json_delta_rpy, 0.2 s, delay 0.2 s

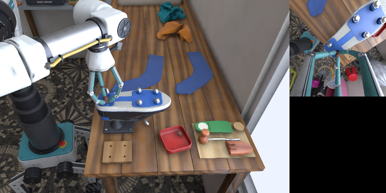R 374 -306 172, 0 0 -100, 19 -98 0, 11, tips 0 -12 198, 11 6 198, -10 6 199. Base. Camera 386 -862 710, 16 70 -70, 98 -20 1

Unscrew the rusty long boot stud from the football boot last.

{"arm": {"position": {"x": 0.8, "y": 0.2, "z": -1.0}, "rotation": {"roll": 0.1, "pitch": -0.1, "yaw": 23.5}}}
